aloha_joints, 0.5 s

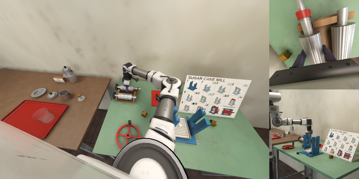R joints 13 89 -100 78 -87 77 -36, 779 274 59, -1 6 -100, -98 -19 0, 55. Torso joints 679. Base. Camera 248 26 669, 64 22 -74, 32 -95 0
[0.223, 1.549, -1.743, 1.357, -1.519, 1.350, -0.635, 0.50, 0.679, 0.000, 0.000, 0.000]

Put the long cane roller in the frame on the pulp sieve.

[0.428, 1.646, -1.624, 1.601, -1.460, 1.454, -0.597, 0.41, 0.681, 0.000, 0.000, 0.000]
